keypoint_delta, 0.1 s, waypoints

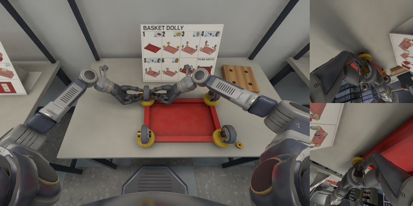R -10 513 389, -100 0 0, 0 100 -6, 18, tips 11 29 124, 24 61 125, 7 63 125, -10 43 56, -22 42 51. L -72 513 386, 100 0 1, 0 -100 8, 19, tips 17 -29 124, 23 -64 125, 6 -62 124, -10 -40 60, -21 -40 55. Base. Head 0 57. Camera 598, 0 84 54, 100 0 0

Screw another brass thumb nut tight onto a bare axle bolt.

R498500499500519510501480485t505517495i499492498m499491496r501499500l501499500 L500501500500518484500482516t500485495i499507498m500504497r500500498l500500498 B500500500 E501497
